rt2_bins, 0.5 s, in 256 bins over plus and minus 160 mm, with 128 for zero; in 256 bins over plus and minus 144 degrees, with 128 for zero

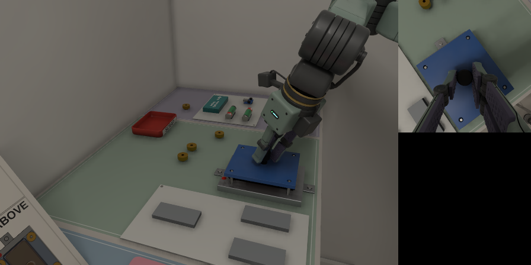R 679 9 893, 29 -31 -91, -72 -70 0, 23. Camera 709 532 1204, 17 -87 -46, -98 -18 -3

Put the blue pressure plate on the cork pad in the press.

0 127 128 121 128 128 128 230
